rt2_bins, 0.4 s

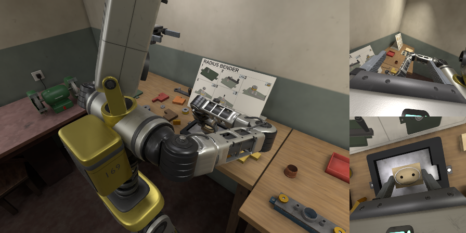R 464 -30 42, 42 0 -91, 1 -100 0, 70. L 390 141 477, 11 -99 -7, -98 -12 13, 110. Base. Camera -163 -442 702, 54 57 -62, 69 -72 -6

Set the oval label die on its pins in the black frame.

0 128 128 118 128 128 128 123 128 128 128 128 128 128 0 128 128 128
